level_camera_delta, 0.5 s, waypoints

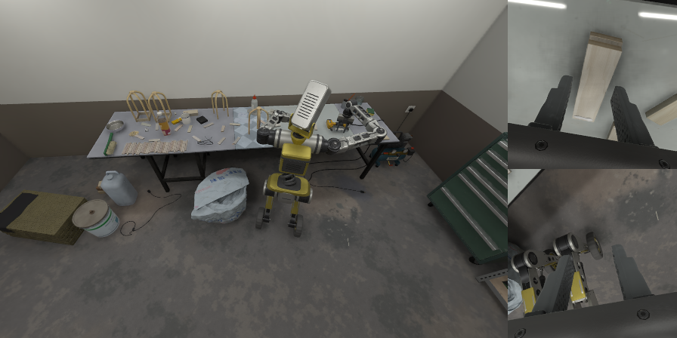R 688 967 1235, -5 99 -13, 93 0 -38, 42. L 466 1194 1410, 2 97 26, -100 0 6, 43. Base. Camera 1220, 1 76 65, 100 -2 0

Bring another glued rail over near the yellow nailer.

R500500500 L468440491497556513567
